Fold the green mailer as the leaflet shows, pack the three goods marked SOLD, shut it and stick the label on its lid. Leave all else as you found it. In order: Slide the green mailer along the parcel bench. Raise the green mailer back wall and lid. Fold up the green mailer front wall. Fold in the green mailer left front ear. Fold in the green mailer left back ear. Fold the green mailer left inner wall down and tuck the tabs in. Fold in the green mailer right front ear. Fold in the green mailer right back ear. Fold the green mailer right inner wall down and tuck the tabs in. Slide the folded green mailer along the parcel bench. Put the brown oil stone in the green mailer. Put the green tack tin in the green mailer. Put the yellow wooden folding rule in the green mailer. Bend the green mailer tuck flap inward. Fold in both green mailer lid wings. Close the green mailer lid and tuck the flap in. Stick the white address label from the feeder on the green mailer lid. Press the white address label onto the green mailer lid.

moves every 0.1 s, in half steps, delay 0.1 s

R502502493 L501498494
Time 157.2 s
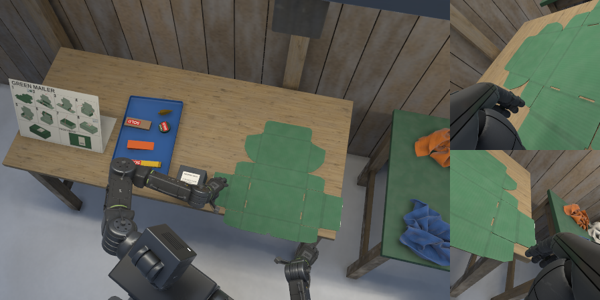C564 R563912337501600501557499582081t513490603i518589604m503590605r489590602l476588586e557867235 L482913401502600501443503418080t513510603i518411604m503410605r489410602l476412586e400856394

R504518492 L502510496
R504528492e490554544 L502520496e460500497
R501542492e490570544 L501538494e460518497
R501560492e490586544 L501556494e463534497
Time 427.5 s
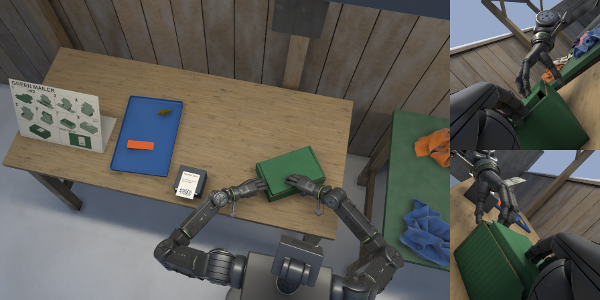C564 R562927412464590526426456551078t513495604i517585604m504587604r489584602l477582589e638902323 L525930409557578526426562473045t513489604i517429605m504434605r489432603l477430592e435907329

R485490486m498473501 Li501509500
R487488485i500481502 Li501510500m500498500
Lm500497500
Ri501487500m500479498 Li500511500
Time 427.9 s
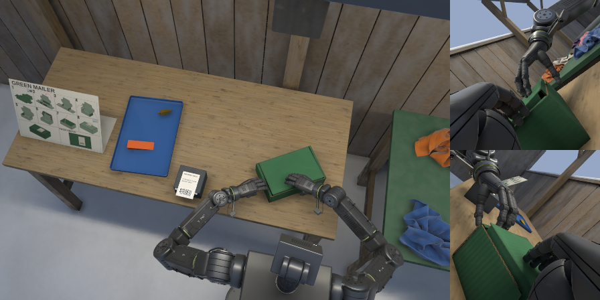C564 R561926412466591524425458551071t513495604i517578607m502580607r489584602l477582589e638901324 L525930410557578526427562474045t513489604i518429605m504434605r489432603l477430592e435907329

Ri501489500m501482498 Li500512501m499497501
Ri500491500 Li499513500
R490500483i500493500m501484497
Ri500495500m501485497 Li499514499
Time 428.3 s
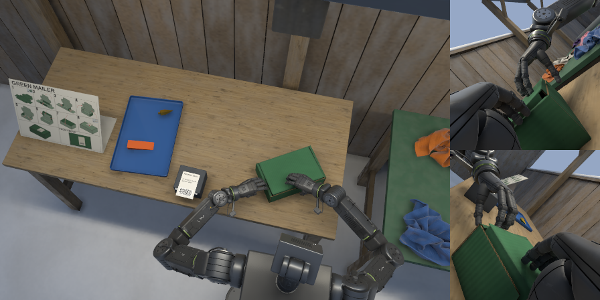C564 R561925412467591524425459552069t513495604i518576607m502578607r489583602l477582589e638900325 L525929410557578526427563473045t513489604i519429606m503432605r489432603l477430592e435907329

Ri500496500m501486497 L500506497
Ri500496500m501487498 L499496496i499514499
R488492484i500497500m502488499 L494486495i499514498
R487486485i500497501m501488500 L487478492i499513498m501497500
R485478483i499497501m501489500 L472472486i500501500m501501500
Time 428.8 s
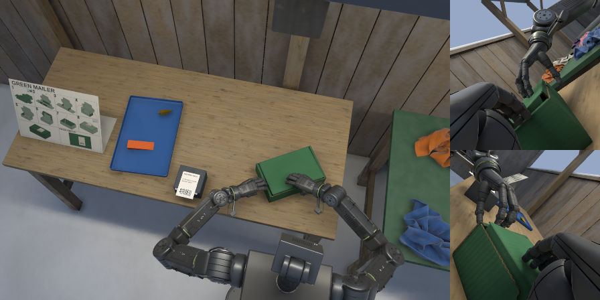C564 R562926412467591523425460552071t513495604i518579606m503579605r489583602l477582589e638900324 L525928409556578526426562473041t513489604i518439605m503431606r489432603l477430592e434906329

R484472482i499498501m500490500 L460470480i500491501
R483472480i499500500m500492500 L454472472i500490501
R480474480i499502500m500497501 L453478470i500493500
Ri500505499m500502501 L462488476
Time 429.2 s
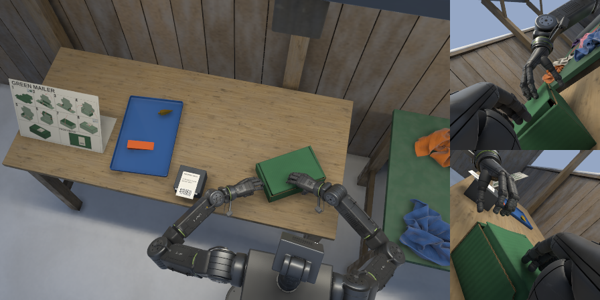C564 R563924413468592522424461553067t513495604i518577607m504571605r489583602l477582589e639899325 L521923407556579526426561473042t513489604i517436605m504432606r489432603l477430592e428901327

Rm500510500 L475496483
R480482480i500503499m500511499
hold
Rm500504500
